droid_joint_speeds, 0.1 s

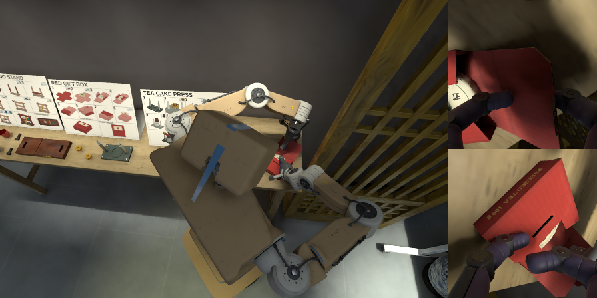R joints 84 8 -107 103 -41 -25 108, 354 53 45, 22 50 -83, 33 77 55, 0, tips 0 0 146, 0 11 108. L joints 95 -4 -127 53 -61 27 -21, 473 132 30, -5 -1 -100, 99 12 -5, 23, tips 0 23 130, 0 -16 130. Torso joints 495. Base. Camera -91 -234 1148, 23 42 -88, 82 -56 -5

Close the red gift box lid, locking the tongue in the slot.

[0.00, 0.00, 0.00, 0.00, 0.00, 0.00, 0.00, 0.96, 0.000, 0.000, 0.000, 0.000, 0.000, 0.000, 0.22, 0.36, 0.30, 0.94, -0.03, -0.57, 0.27, 1.00, 0.000, -0.088, -0.045, 0.000, 0.103, -0.081, 0.000, 0.000, 0.000, 0.00]
